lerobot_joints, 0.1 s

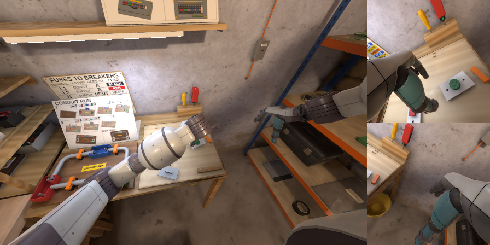R joints -2 130 -25 128 22 -15 104, 500 -481 1062, 0 0 -100, 100 0 0, 119, tips 21 -14 152, 30 130 154, 6 130 155. L joints 53 12 -63 113 6 -113 77, 572 -99 957, 0 1 -100, -96 -27 0, 43, tips 21 -15 153, 22 -101 154, 9 -55 93. Torso joints 545. Base. Head -8 45. Camera 141 -11 1526, 70 -10 -71, -14 -99 0
{"right_j1.pos": -2.1, "right_j2.pos": 130.1, "right_j3.pos": -25.1, "right_j4.pos": 128.1, "right_j5.pos": 22.3, "right_j6.pos": -15.5, "right_j7.pos": 104.3, "right_grip.pos": 100, "right_thumb_x.pos": 21.3, "right_thumb_y.pos": -13.5, "right_thumb_z.pos": 151.9, "right_index_x.pos": 30.0, "right_index_y.pos": 129.6, "right_index_z.pos": 153.6, "right_middle_x.pos": 5.7, "right_middle_y.pos": 130.3, "right_middle_z.pos": 154.5, "left_j1.pos": 53.3, "left_j2.pos": 12.4, "left_j3.pos": -62.7, "left_j4.pos": 113.1, "left_j5.pos": 6.2, "left_j6.pos": -113.2, "left_j7.pos": 76.6, "left_grip.pos": 36, "left_thumb_x.pos": 21.2, "left_thumb_y.pos": -14.6, "left_thumb_z.pos": 153.1, "left_index_x.pos": 21.7, "left_index_y.pos": -101.2, "left_index_z.pos": 154.4, "left_middle_x.pos": 8.7, "left_middle_y.pos": -54.7, "left_middle_z.pos": 92.6, "t1.pos": 544.7, "forward.pos": 0.0, "left.pos": 0.0, "turn_left.pos": 0.0, "pan.pos": -7.8, "tilt.pos": 44.9}

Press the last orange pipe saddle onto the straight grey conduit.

{"right_j1.pos": -1.9, "right_j2.pos": 130.0, "right_j3.pos": -25.2, "right_j4.pos": 128.1, "right_j5.pos": 22.2, "right_j6.pos": -15.4, "right_j7.pos": 104.3, "right_grip.pos": 100, "right_thumb_x.pos": 21.2, "right_thumb_y.pos": -13.5, "right_thumb_z.pos": 151.9, "right_index_x.pos": 30.0, "right_index_y.pos": 129.5, "right_index_z.pos": 153.6, "right_middle_x.pos": 5.7, "right_middle_y.pos": 130.2, "right_middle_z.pos": 154.5, "left_j1.pos": 55.2, "left_j2.pos": 5.9, "left_j3.pos": -64.3, "left_j4.pos": 106.0, "left_j5.pos": 4.3, "left_j6.pos": -113.0, "left_j7.pos": 78.1, "left_grip.pos": 36, "left_thumb_x.pos": 21.1, "left_thumb_y.pos": -15.0, "left_thumb_z.pos": 153.1, "left_index_x.pos": 21.7, "left_index_y.pos": -101.7, "left_index_z.pos": 154.4, "left_middle_x.pos": 8.8, "left_middle_y.pos": -54.9, "left_middle_z.pos": 92.0, "t1.pos": 544.5, "forward.pos": -0.1, "left.pos": 0.2, "turn_left.pos": 0.0, "pan.pos": -7.8, "tilt.pos": 44.9}
